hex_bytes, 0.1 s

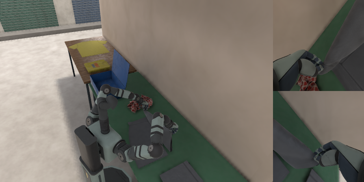R 292 1067 923, 0 100 -1, 89 0 45, 0, tips 15 40 102, 19 50 106, 3 46 104, -10 42 102. L 103 1180 1293, -1 100 0, -89 -1 -45, 0, tips 14 -37 102, 17 -49 105, 3 -48 104, -10 -43 102. Base. Camera 1330, 1 59 80, 100 -2 0

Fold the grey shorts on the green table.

800800800800800800FFF800800800800800800800800800800800800800800800800800800FFF800800800800800800800800800800800800800800800
